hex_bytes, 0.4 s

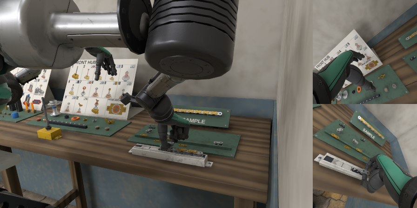R 25 333 665, 0 100 0, 56 0 83, 1, tips 17 35 106, 19 57 107, 7 45 63, -10 43 56, -22 42 51. L -218 147 989, 0 100 0, -43 0 -90, 96, tips 15 12 123, 21 -106 124, 4 -106 125, -13 -107 122, -28 -104 102. Base. Camera 370, -2 28 96, 100 6 0

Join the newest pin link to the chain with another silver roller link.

8677F882481381481DFFF800800800800800800800800800800800800800800800800800800800800800000800800800800800800800800800800800800800800800800800800
